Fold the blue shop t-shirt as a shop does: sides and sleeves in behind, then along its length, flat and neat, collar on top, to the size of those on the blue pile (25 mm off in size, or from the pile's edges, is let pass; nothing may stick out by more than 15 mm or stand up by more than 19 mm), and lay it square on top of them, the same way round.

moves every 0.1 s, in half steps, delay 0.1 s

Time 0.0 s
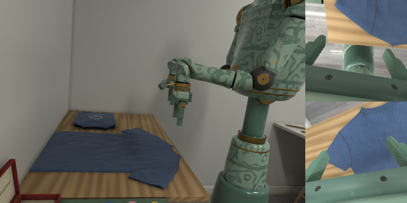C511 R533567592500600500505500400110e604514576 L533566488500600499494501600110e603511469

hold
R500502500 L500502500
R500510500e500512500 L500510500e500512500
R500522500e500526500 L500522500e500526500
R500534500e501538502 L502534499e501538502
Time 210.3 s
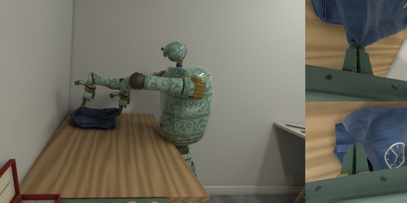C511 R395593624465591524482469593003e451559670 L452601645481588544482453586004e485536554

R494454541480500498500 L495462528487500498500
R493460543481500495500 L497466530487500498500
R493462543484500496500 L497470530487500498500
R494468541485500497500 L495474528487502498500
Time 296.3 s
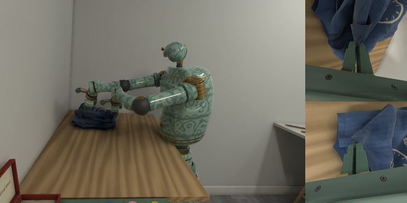C511 R400603618463583542483450585003e454560659 L443605631481575564486434574005e494565537

R496516489507500500500 L507512492503502498500
R497508495 L504506495502500499500
hold
hold
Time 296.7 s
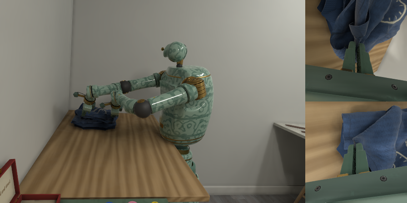C511 R399607615463580547483445582003e457560652 L444608629482573566486432572005e496567535

hold
hold
hold
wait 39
R497494511498500501500 L499496510
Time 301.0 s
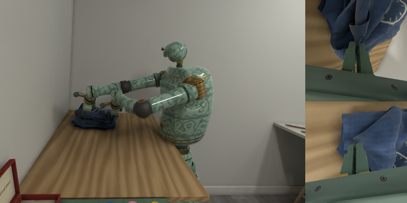C511 R399607615463581546483445582003e457560652 L444608630481573565486432572005e496567534

R494490522 L493492520
R493486532497500499500 L489488529
R492486537496500500500 L488488535497502499500
R490488538496500500500 L484490537
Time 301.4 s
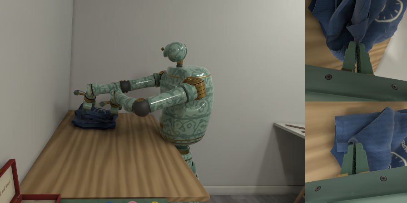C511 R397604620463581545483447583003e455560657 L442606634482573565486432572005e494567538

R489492541496500500500 L483494538497500499500
R490496543 L482498536
R490502543497500499500 L480502537497500499500
R491508540496500498500 L481506534497500499500
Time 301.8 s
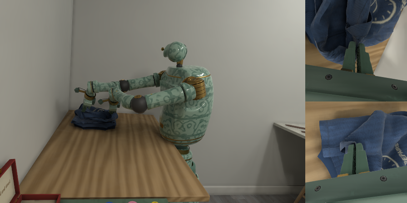C511 R395603629463583542483449584003e453561667 L438606642483575564486434574005e490565547

R493510539495500499500 L481508532
R493510532 L484510528498500501500
R494508526 L488508523
R497506515
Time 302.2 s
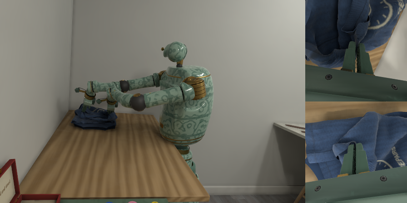C511 R393606637463584540483452586003e452563675 L434608649483576563486435575005e489564557

L499500503
hold
R502498499
hold
R502498499498500501511 L500498500500498500509
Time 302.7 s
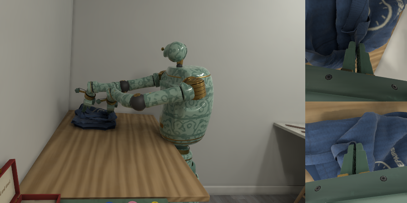C511 R392606638464584540483452586003e452563677 L433608650483576563486435575005e489565559

hold
hold
hold
R502498499500500500508 L502498499500500500508
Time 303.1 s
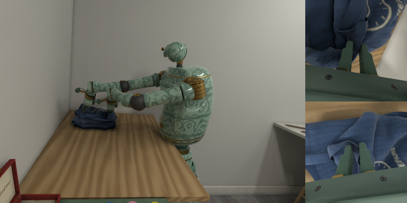C511 R392606638463584539483452586014e452563677 L433608650482576562485435575014e489564559

R503494498 L502494496
R506486494 L503488489
R512472481 L508476474
R513464471502500499504 L511468463500500500504
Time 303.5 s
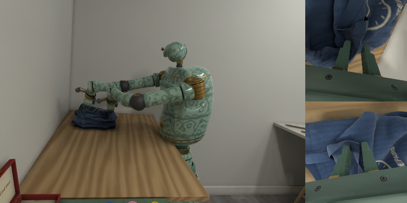C511 R393605637463584539483452586022e452563677 L434607649483576563485435575022e488564558

R495468480504500500500 L514466476503502501500
R472480491508500502500 L517472497506504499500
R461486500511500503500 L518474508508502498500
R464486498509500504500 L516476504508502498500
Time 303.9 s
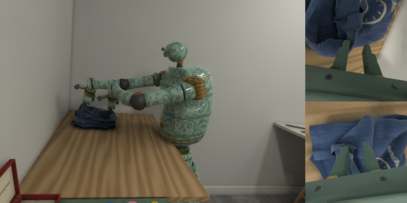C511 R393599633463583541483450585026e451559671 L436601644483575564486434574026e489562551

R480490498 L510486501
L505496501
hold
hold
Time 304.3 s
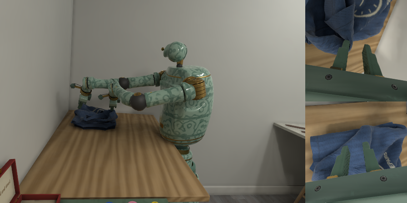C511 R387597633462580546484446582026e452557666 L438597644484573567486431571026e489562549

R500498500
hold
B500502500
B501511500
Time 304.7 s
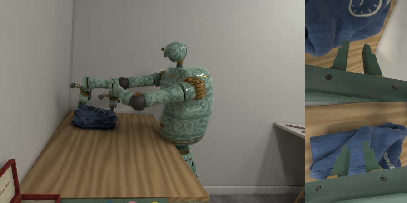C511 R386597633462580546484446582026e452557666 L439597645485573567486431571026e489562549

L502498499 B503526500
B504541500
B505550500
B505552500
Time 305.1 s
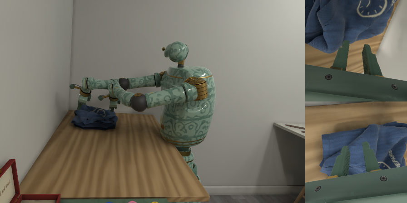C511 R388597624462581545484446583026e454557656 L440597635485573567486431571026e491562539

B505548499
B504537499
B502522500
R500500504500500500500
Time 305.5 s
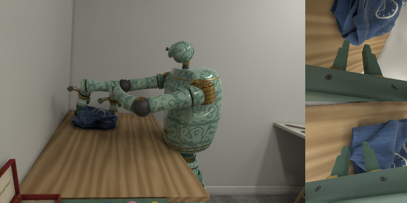C511 R393597603462580546484445582026e458557636 L445597614485572567486431571026e495562520

hold
hold
hold
hold
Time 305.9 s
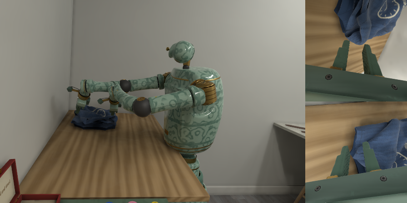C511 R393597602462580546484446582026e458557634 L445597614485573567486431571026e495562518

hold
hold
hold
hold
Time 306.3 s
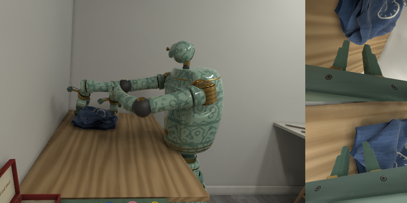C511 R393597602462580546484446582026e458557634 L445597613485573567486431571026e496562518

R492514502506498503504 L502514503505500501503
R485532506515496505500 L503532505513500502500
R481546507519496510500 L501544506517502502500
R478550506520496511500 L501546506520502502500
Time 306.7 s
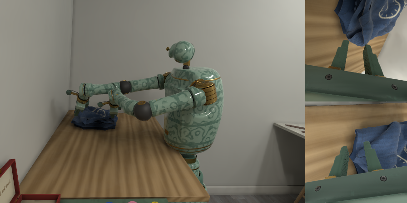C511 R391602602459576551484439578030e459558632 L445602614484568571487427567029e497566517

R478546506519494510500 L501544506520500502500
R482536506516494507500 L502536503515500503500
R489520504510496506500 L502520503508500502500
hold
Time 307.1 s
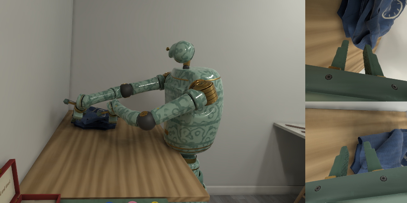C511 R386611604453566559486429569030e463561622 L445611615484559579489419558029e502577518

hold
hold
R499514514 L498516520
R495530528 L495532540
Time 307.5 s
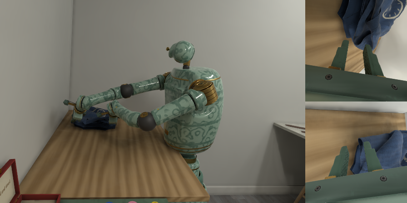C511 R386612604452565559486428568030e463561621 L445611616484558580489419557029e503578518

R493532539 L493534552
R494524541 L493526552500500500500
R496512537 L493514548
R495506535 L494506545
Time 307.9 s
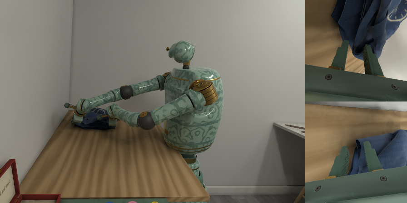C511 R385618611452565559486428568030e462565627 L444618625484558580489419557029e502581529

R495502531 L494502541
R495500528 L493500536500500500497
R496498525 L495498528500500500509
R497498523 L497498523
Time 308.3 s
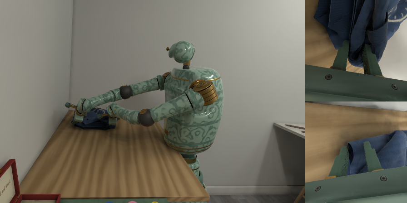C511 R383619618452565559486428568030e461566634 L442619635485558580489419557026e502579540

R500498512500502500497 L498498513
R501498502500502500508
R500498500500500500500 L500500500
R500498500
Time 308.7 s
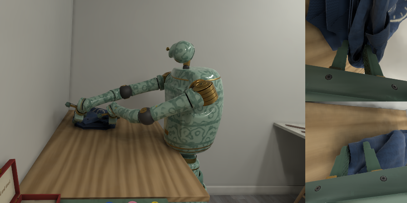C511 R383619620453565559487428568028e461566636 L442619637484558580489419557028e502579543

hold
hold
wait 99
R501500497 L502498499 B500499500
R503500494 L503498494 B500497500
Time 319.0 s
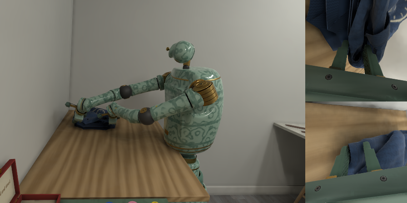C511 R383619620452565559487428568028e460566636 L442619637484558580489419557028e502579543

R505498488 L503500489 B500494500
R504498484 L504500484 B499491500
R505498481 L505500481 B499489500
R508498477 L507500475 B499488500
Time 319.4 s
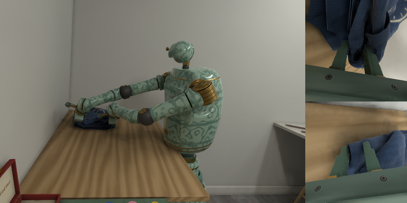C511 R383619620452565559487428568028e460566636 L442619637484558580489419557028e501579542

R506500474 L508498474 B499487500
R506500471 L507500473 B499485500
R509498472 L507500473 B499485500
R507498473 L507498473 B499485500
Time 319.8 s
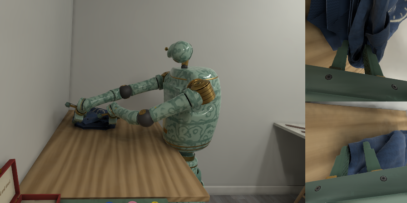C511 R383619620452565559487428568028e460565636 L442619637484558580489419557028e501581541

R506498471 L507498473e501500467 B499486500
R507500473 L506500474e502500471 B499487500
R506500478 L506500478e505502476 B499488500
R506498483 L506498483e505502481 B499490500
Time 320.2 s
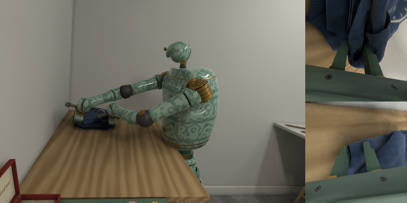C511 R383619620452565559487428569028e461565635 L441619637484558580489419557028e500581541

R505498488 L505500488 B499493500
R502498492 L503500494 B500496500
R501498495 L501500495
hold
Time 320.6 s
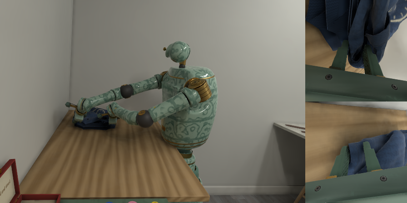C511 R383619621452565559487428568028e462564634 L442619637484558580489419557028e500582541

hold
hold
hold
hold
R504498500492500498508 L502500499492500498508
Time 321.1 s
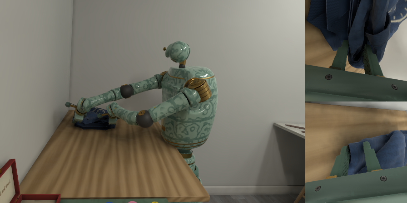C511 R383619620452565559486428568028e462564633 L441619637484558580489419557028e500582541

R507496500484500496500 L501500497482500497500
R509496504478502494500 L500500500475500496500
R511496503475502493500 L502500499472500495500
R510498501472502491500 L502500499468500493500
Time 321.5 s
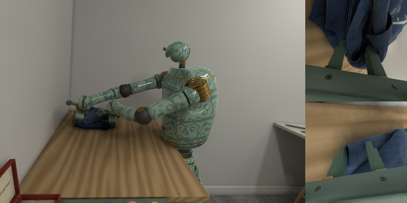C511 R384618620454572552485436575036e459565643 L441619636486567573487426566036e497577542

R508500502472502491500 L500502500465500492500
R507502505472502491500 L501504502465502495500
R507506505469502490500 L503504501465502495500
R506508503470502492500 L503502501466500494500
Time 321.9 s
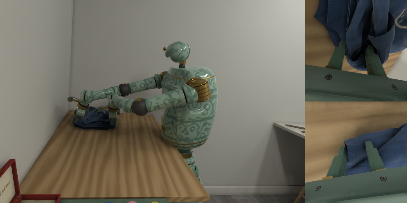C511 R385618621460584536482454587036e456565655 L441620636489583554484445582036e492567550

R505508504473502493500 L501502502469500495500
R502508503477500492500 L501502502474500494500
R502508503483500494500 L501500502479500496500
R504504502489500497500 L501500502487500498500
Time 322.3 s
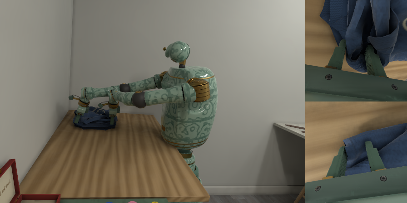C511 R386620622466592519481474595036e456567663 L441620637494594534482465592036e490560562

hold
hold
R500500500
hold
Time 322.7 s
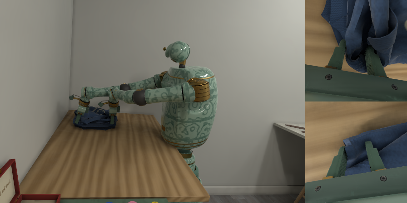C511 R387621622467593514481479596036e456567666 L441620637494596529481471594036e491559566

L502500499
R500500500 L502502499
R500502500 L500504500
L500504500
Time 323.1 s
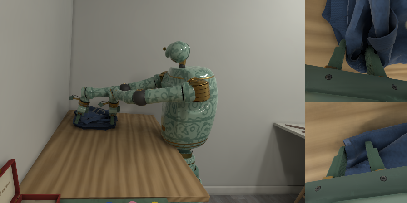C511 R386621622467593514481479596036e456567665 L442621637494596529481470594036e491559566

R503502501
R503502501 L503502501
L501502502
L500502500
